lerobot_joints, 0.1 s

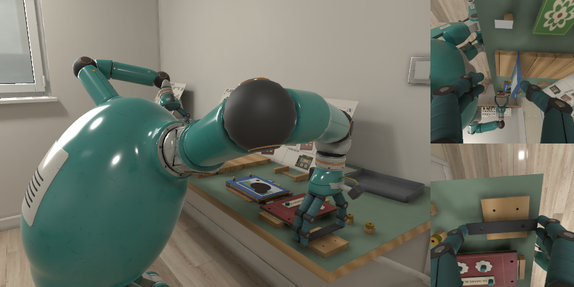R joints 104 137 -77 135 -70 78 24, 295 -436 29, -1 2 -100, -100 4 1, 117, tips 0 -67 146, 12 67 146, -12 67 146. L joints 83 140 -49 130 -16 70 6, 307 269 148, -3 -64 -77, 100 -4 0, 62, tips 0 40 146, 12 -39 147, -12 -39 147. Torso joints 321. Base. Camera -255 -822 378, 55 80 -24, 83 -56 0
{"right_j1.pos": 104.3, "right_j2.pos": 137.3, "right_j3.pos": -77.3, "right_j4.pos": 134.8, "right_j5.pos": -70.2, "right_j6.pos": 77.9, "right_j7.pos": 24.2, "right_grip.pos": 93, "right_thumb_x.pos": 0.0, "right_thumb_y.pos": -67.5, "right_thumb_z.pos": 145.8, "right_index_x.pos": 11.5, "right_index_y.pos": 67.1, "right_index_z.pos": 146.4, "right_middle_x.pos": -11.5, "right_middle_y.pos": 66.8, "right_middle_z.pos": 146.3, "left_j1.pos": 83.3, "left_j2.pos": 140.2, "left_j3.pos": -49.5, "left_j4.pos": 130.4, "left_j5.pos": -15.6, "left_j6.pos": 69.9, "left_j7.pos": 6.1, "left_grip.pos": 49, "left_thumb_x.pos": 0.0, "left_thumb_y.pos": 39.7, "left_thumb_z.pos": 145.5, "left_index_x.pos": 11.5, "left_index_y.pos": -38.9, "left_index_z.pos": 146.6, "left_middle_x.pos": -11.5, "left_middle_y.pos": -38.9, "left_middle_z.pos": 146.6, "t1.pos": 320.8, "forward.pos": 0.0, "left.pos": 0.0, "turn_left.pos": 0.0}

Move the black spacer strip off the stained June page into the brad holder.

{"right_j1.pos": 103.4, "right_j2.pos": 136.9, "right_j3.pos": -78.3, "right_j4.pos": 135.5, "right_j5.pos": -71.6, "right_j6.pos": 76.2, "right_j7.pos": 24.9, "right_grip.pos": 81, "right_thumb_x.pos": 0.0, "right_thumb_y.pos": -65.3, "right_thumb_z.pos": 146.4, "right_index_x.pos": 11.5, "right_index_y.pos": 64.0, "right_index_z.pos": 147.7, "right_middle_x.pos": -11.5, "right_middle_y.pos": 65.1, "right_middle_z.pos": 146.8, "left_j1.pos": 83.3, "left_j2.pos": 140.2, "left_j3.pos": -49.5, "left_j4.pos": 130.4, "left_j5.pos": -15.6, "left_j6.pos": 69.9, "left_j7.pos": 6.1, "left_grip.pos": 49, "left_thumb_x.pos": 0.0, "left_thumb_y.pos": 40.0, "left_thumb_z.pos": 145.6, "left_index_x.pos": 11.5, "left_index_y.pos": -39.3, "left_index_z.pos": 146.7, "left_middle_x.pos": -11.5, "left_middle_y.pos": -39.3, "left_middle_z.pos": 146.7, "t1.pos": 320.9, "forward.pos": -0.1, "left.pos": 0.0, "turn_left.pos": 0.0}
